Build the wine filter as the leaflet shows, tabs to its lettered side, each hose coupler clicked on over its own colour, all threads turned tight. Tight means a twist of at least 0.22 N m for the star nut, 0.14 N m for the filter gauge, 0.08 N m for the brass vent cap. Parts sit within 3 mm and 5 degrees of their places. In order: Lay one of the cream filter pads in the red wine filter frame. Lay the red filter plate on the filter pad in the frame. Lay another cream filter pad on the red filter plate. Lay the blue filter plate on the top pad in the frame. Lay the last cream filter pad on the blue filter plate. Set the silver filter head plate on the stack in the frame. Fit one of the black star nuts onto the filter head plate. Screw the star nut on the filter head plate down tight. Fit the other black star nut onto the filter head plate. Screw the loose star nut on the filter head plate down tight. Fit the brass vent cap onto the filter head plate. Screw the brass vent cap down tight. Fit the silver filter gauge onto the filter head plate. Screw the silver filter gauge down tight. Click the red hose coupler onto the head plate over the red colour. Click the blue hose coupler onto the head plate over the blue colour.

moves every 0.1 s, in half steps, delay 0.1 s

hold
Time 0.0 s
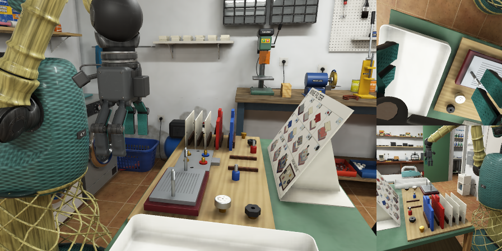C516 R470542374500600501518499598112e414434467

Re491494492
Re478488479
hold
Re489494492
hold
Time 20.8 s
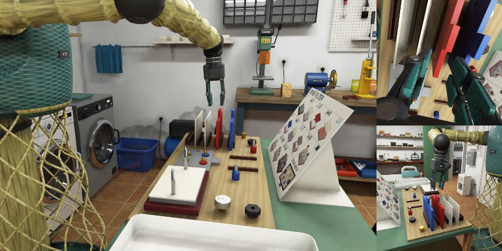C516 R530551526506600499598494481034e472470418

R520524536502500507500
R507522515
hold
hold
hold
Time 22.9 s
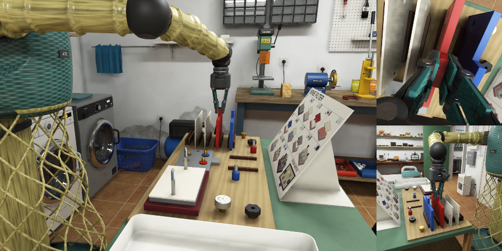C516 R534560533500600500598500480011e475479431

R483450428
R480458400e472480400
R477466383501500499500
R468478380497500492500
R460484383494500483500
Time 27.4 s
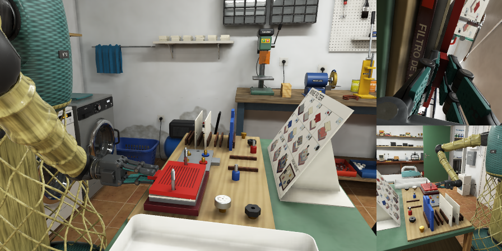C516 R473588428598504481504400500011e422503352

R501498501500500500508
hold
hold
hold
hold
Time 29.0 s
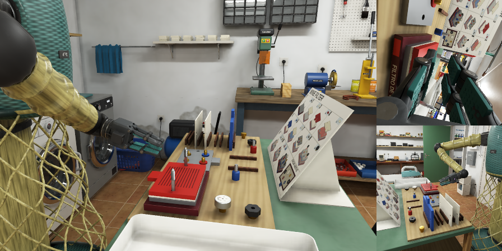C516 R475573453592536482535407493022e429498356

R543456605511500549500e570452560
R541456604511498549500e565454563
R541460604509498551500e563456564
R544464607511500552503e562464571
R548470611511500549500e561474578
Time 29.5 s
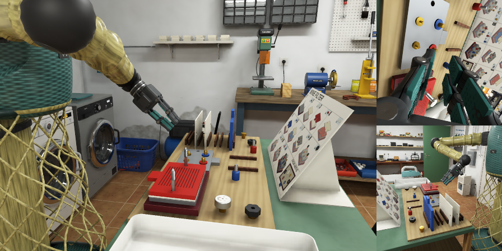C516 R486561482566574487573433486023e448486373

R551476614511498549500e559482588
R553486612511498547500e555498592
R557494611511500544500e551510594
R558502609509500542500e548520602
R558506609509500539500e544526610
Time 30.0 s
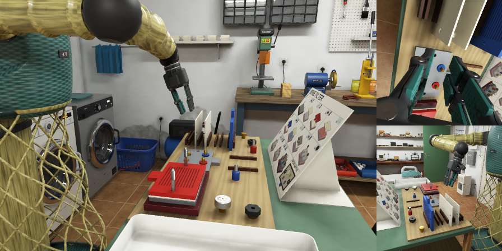C516 R500555513528596495594472481026e464483398

R550514595508500532500e534532600
R538526573506500523500
R523534548504500513500
R513538527501500504500
R507530513500500500500
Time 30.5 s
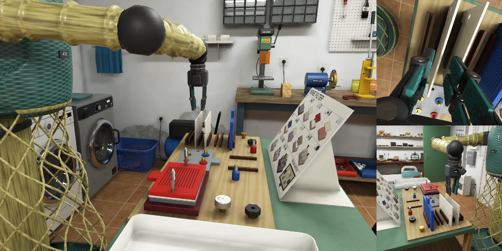C516 R511558535501600500598499481026e472490422

hold
hold
hold
hold
R500504500
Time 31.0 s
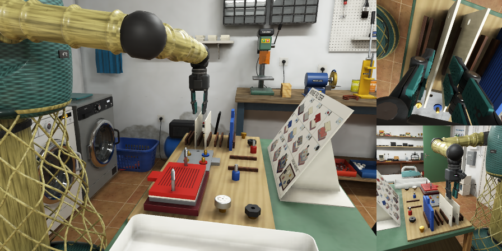C516 R512563538500600500598500481026e473492424

R499514501
R497524500
R499528499
R499524499
R499514501
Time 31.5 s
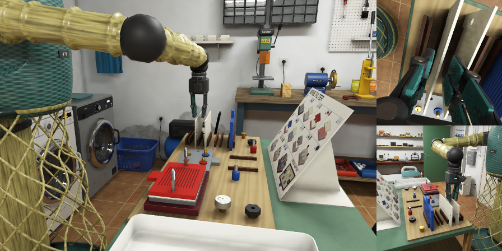C516 R512567538501600500598500481026e472494425

hold
hold
R500500500499500501474
hold
hold
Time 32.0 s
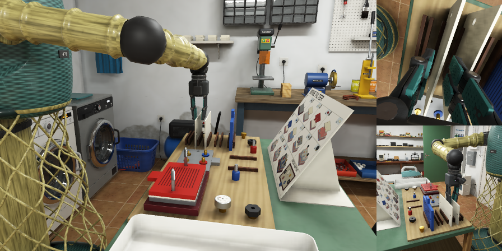C516 R512569538500600500598500481025e472494425

hold
hold
hold
R499478501
R497454494e500482489
R492444468
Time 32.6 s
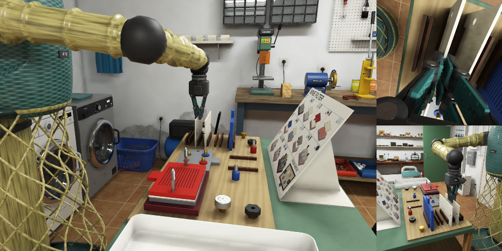C516 R512568538500600500598500481003e473494425

R486446439
R483450411
R480456394500500500500e467474402
R477456389e459480396
R474458389e453476396
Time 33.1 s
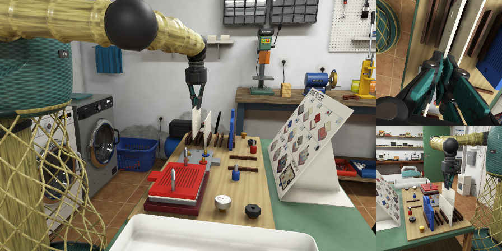C516 R509555523501600500598499481003e468486407

R477460389497500497500e449474400
R476468387497500492500
R473482393494500477500
R472500400491500463500e432486406
R473514410489500453500e432500418
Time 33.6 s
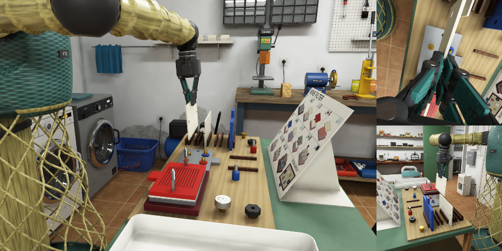C516 R503545493507600499598493481003e453479379

R473524418488502446500e435508429
R473528427488502441500e437520436
R473528433488500441500e440534447
R476526438486500442500e451524458
R478524442488502444500e457522464
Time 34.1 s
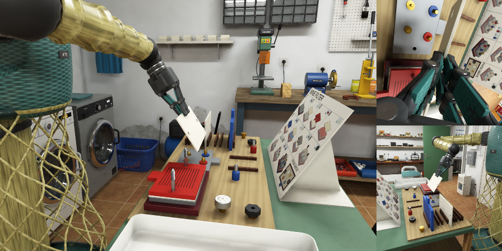C516 R495551468556582489580443484003e435483359

R478522445489500445500e453540468
R478522445488500446500
R478524445486502445500
R478524445488502444500
R475526442486500445500
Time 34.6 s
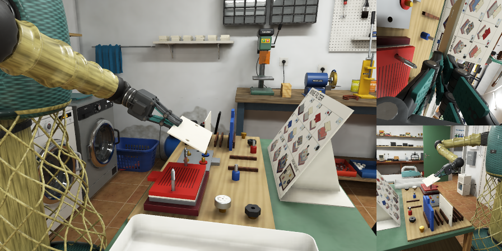C516 R489557453589543482542410492003e423493350

R471530433486500448500e444550477
R468534427491500458500
R466536428495500473500
R474532438496500487500
R481526454499502499500
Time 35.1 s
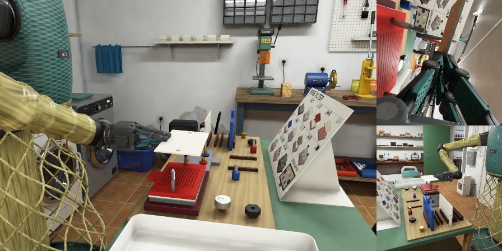C516 R481565434598503481503400500003e408502343

R487516471500502503500
hold
hold
R501500501
hold
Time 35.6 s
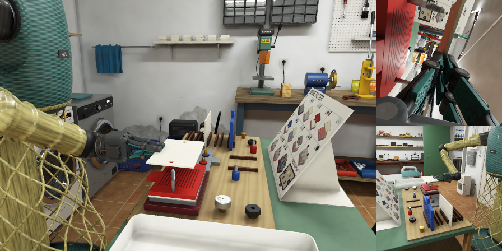C516 R478569427598503480503400501003e402502340

R503504500
R506512500501498499500
R508520500
R506522500501500501500
R501522501499500507500
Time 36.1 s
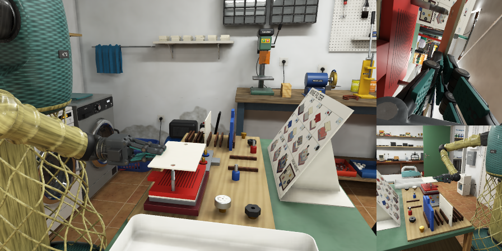C516 R480572427598502481502400500003e403502340

R500522503492500511500
R501526501489500517500
R501532501492500523500
R504530501500500520500
R503522500513502513500
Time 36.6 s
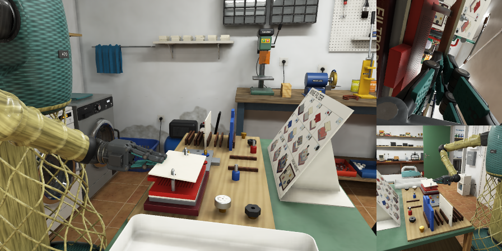C516 R479578427597511481512401505003e404503341

R501518499514502508500e489504495
hold
hold
hold
R501498501500500500510
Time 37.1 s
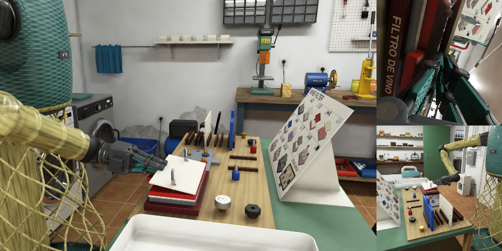C516 R479582427596519481519402497003e403503340

R501500501501500499508
R501500501
hold
R499498501
R482498505
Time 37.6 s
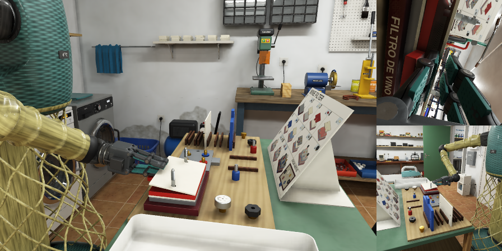C516 R480582427596519482518402497014e403503340

R466498512500500503500
R476482530502500510500
R501464551503502517500
R522454569505502521500
R534450577506500525504
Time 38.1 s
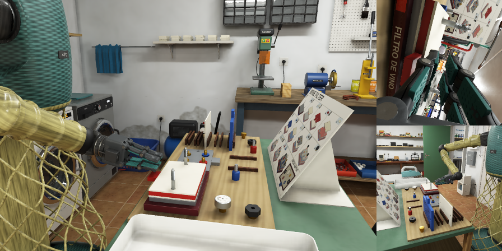C516 R476578433595525481525403495014e405502341

R544452584506500531500e574474538
R552456590506500537508
R559462594508500538500
R564462595509500539504
R561464595509500539500e586456567
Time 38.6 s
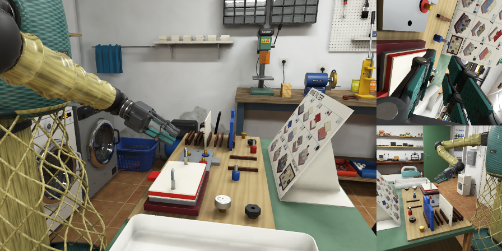C516 R488566456583553483552415490022e427494353

R559462594509498539504e577462570
R562466594509498539500e573464571
R565468594508500538500e573466579
R568472594508500538500e568472580
R569476592508500538503e564478584
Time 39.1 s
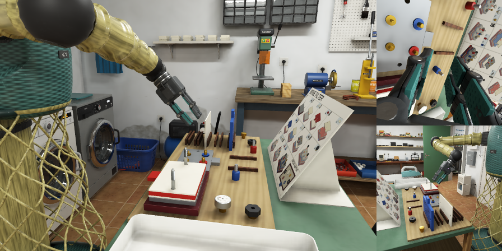C516 R505556482559580488578440484030e449483373

R574480588509498537500e558488587
R575486587508498535500e555498592
R578492584506500534500e552508598
R579498585508500532500
R583498584508500532500
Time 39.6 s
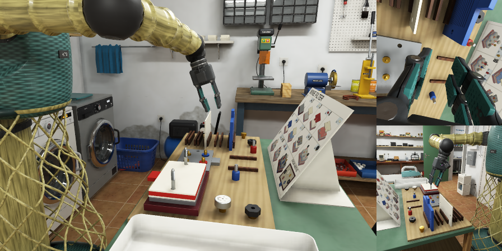C516 R525551506529596493594471482033e465481399

R580500581508500530500
R569504572506500525500
R553512560505500521500e523524597
R535520545503500511500e511524566
R517526525e506520540
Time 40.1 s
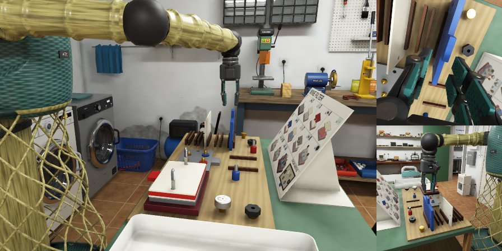C516 R545552527501600500598499480033e475485429

R507518510
hold
hold
R499502499500500500500
hold
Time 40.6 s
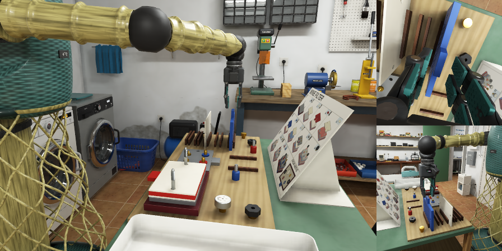C516 R547555531500600500598500480033e475487435

R500514500
R500528500
R500534500
R503530500
R501518499
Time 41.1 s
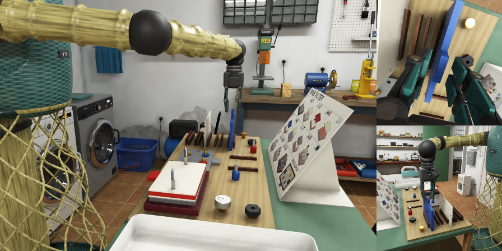C516 R547560531500600500598500481033e475490435

hold
hold
R499500501500500500466
hold
hold
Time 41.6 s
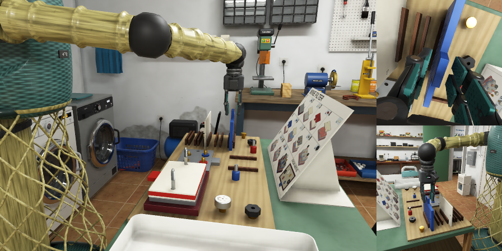C516 R547563531500600500598500480031e475491435

hold
hold
hold
R500474500
R498450493
R491442461
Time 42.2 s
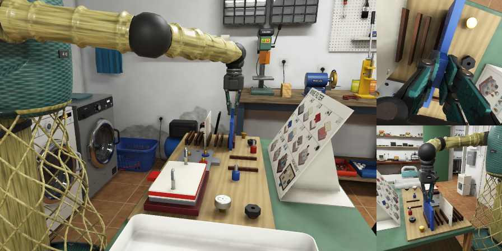C516 R547561531500600500598500480011e475490435

R483450422
R479458393e476482396
R474468380500500500500e466486383
R467478379498500490500e456486373
R456484382494500480500e446484369
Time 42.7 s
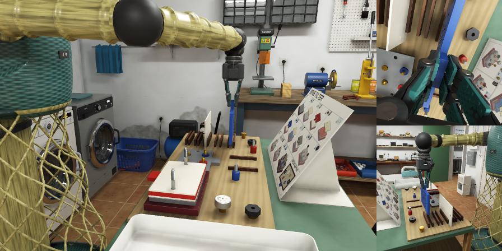C516 R543549510501600500598499480011e470484413

R440496389491500466500
R430510396491500455500
R425520408488500446500e420500378
R422524419488500444500e422514397
R425526430488500444500e431508416
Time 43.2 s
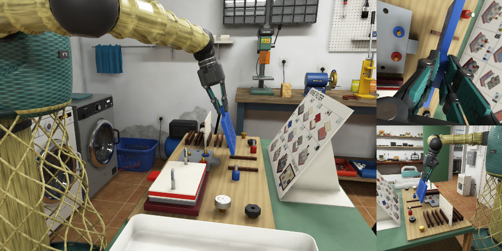C516 R528550480537593493591462482011e452481378

R430522435488500444500
R435520437488502446500
R438520440488502446500
R440518442488500446500
R441518443488500446500e443560464
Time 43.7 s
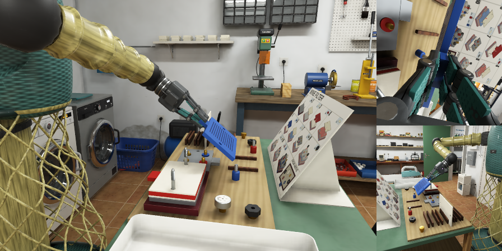C516 R509557462579560485559420489011e435487359

R441518443489502445500e443564467
R440520442489502445500e446558473
R438522440488502446500e447552474
R437524439489502456500e447540474
R434524439491502469500e443530473
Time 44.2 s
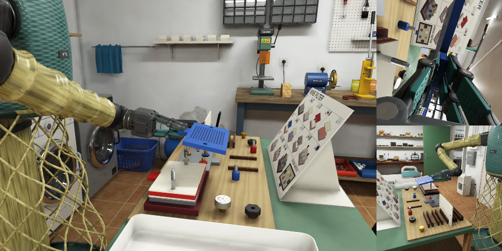C516 R492561446597513481512401497011e419502349

R437524442494502483500
R441524443
R453520451499500501500
R464514465500500503500
R481506482
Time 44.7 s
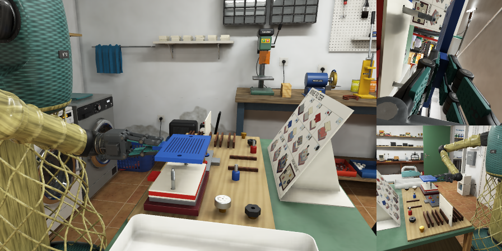C516 R476568431598499481499400501011e403504341

hold
hold
hold
R499504501
R497510503500502500500
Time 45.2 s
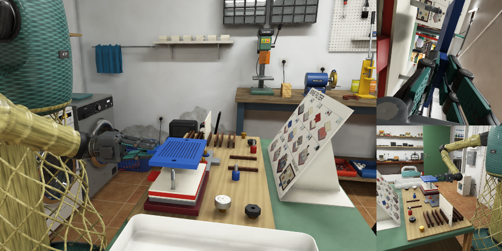C516 R474569428598500481500400500011e400503339

R500516503
R501518501500500503500
R500520503499500504500
R500522503494500506500
R504530501
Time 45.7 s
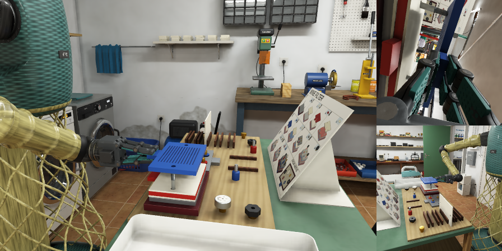C516 R473573428598502480502400500011e401505340

R504530501499500501500
R503528500503500506500
R503520500507500510500
R503510500506500506500
hold
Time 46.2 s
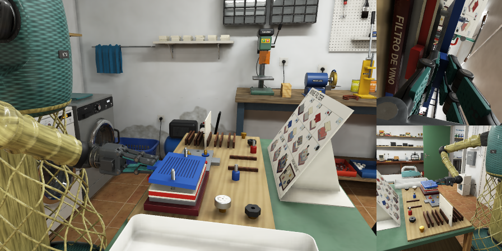C516 R473581428598509481509400500011e403507341

R503500500
hold
R503500500500500500510
R503498500500500500508
hold
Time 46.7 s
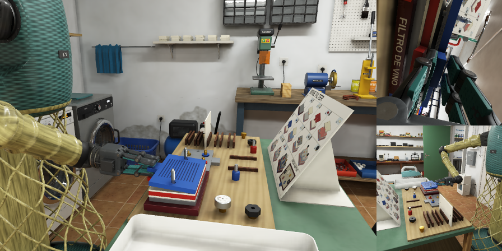C516 R473581428598510481510400499022e403507341

hold
R496500501
R479500505e489510497
R465496513501500501500
R474480530503500508500
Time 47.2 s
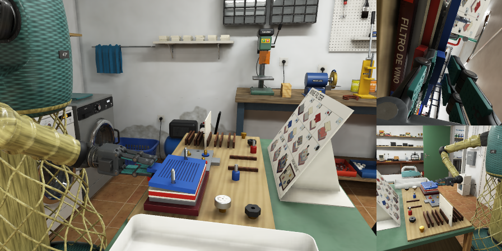C516 R470581429598510481510401499020e402508341

R494464552504500515500
R517454569506500523500
R531454580509498528500
R541458593513496535500e570478534
R548466602518494542503e577474541
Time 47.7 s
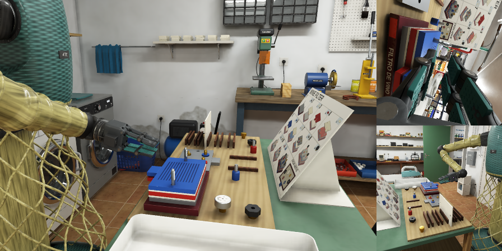C516 R472571446594530483529405493020e410505345

R551470608522494544500e583468547
R553474609523494545500e583464552
R554476611523492548500e579460554
R553476609523492548500e573460554
R554478608521494545500e575460561
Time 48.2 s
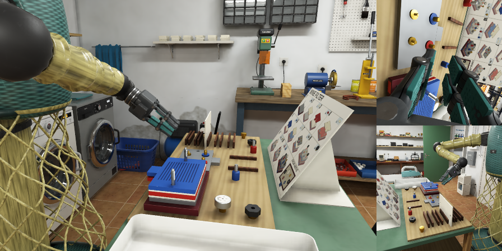C516 R486564475574567497565427478023e432497358

R557482608518494545503e575466572
R560484608512494545500e575474581
R562488605506494545500e576476594
R565492602501496545500e577482605
R567494601496496544500e574486616
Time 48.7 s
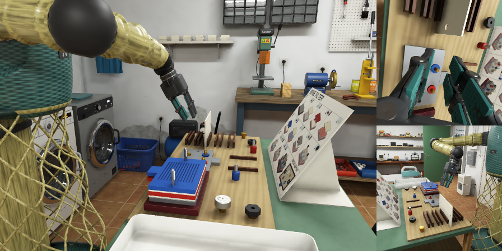C516 R502559504540591507589463475026e453489380

R567498601494494541500e570492629
R565500599492494540500e563498636
R555504587492496534500e550506629
R544510573492498526500e534512608
R529518550495498514500
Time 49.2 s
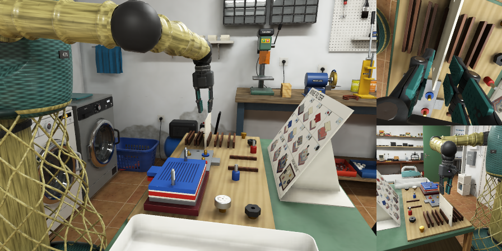C516 R519559530505600501598496480026e471487415

R515524531
R504516513500500500500
hold
hold
R499514499
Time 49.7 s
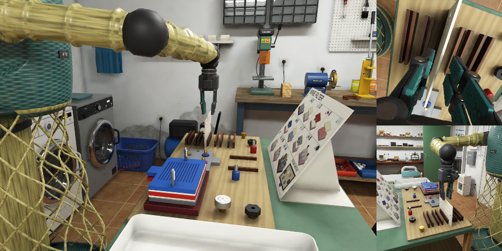C516 R522563536500600500598500481026e473490427

R499526499
R500530500
R500524500501500499500
R499516501
R499504499
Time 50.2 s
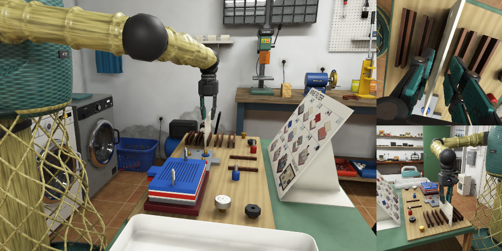C516 R522569536500600500598500481026e473493427

hold
R500498500500502500474
hold
R500500500500500500500
R500500500
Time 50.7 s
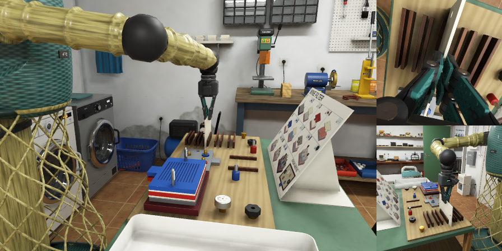C516 R522569536500600500598500480003e473493427

hold
hold
R500476500
R498452493
R492438468
R485440438e486470437
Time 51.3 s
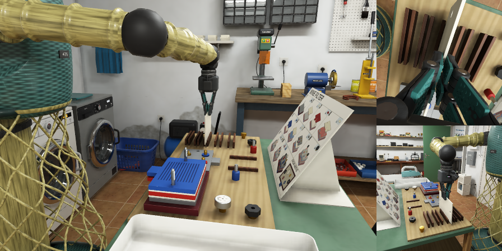C516 R521563535500600500598500481003e473490425

R482438410e476472413
R477444394500500500500e466472397
R473450387499500496500e459468393
R470458387496500490500e452466392
R466474386493500476500e442472388
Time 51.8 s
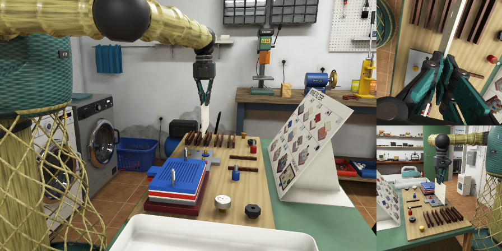C516 R517549512503600501598497480003e466482401

R463494386491500461500
R459514393488500449500
R459524404486502442500
R461528417486502439500
R463528426488500441500
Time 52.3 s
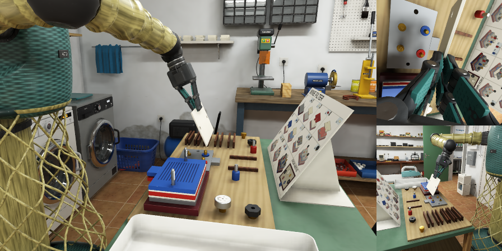C516 R507549482540591492589459482003e449476373

R465528430488500444500
R466526431488500444500
R468524435488502444500
R468522438489502445500
R468524438489502445500e453560468
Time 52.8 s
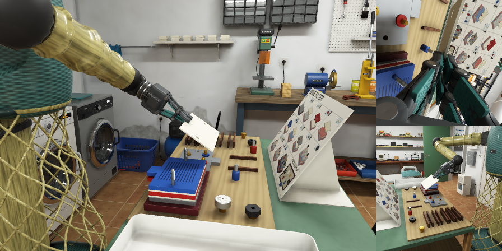C516 R497556461583553484552415489003e434485358

R466526434488502444500e450566471
R464528431488500444500
R461530426489500451500
R458532423490502462500
R461532426493502476500
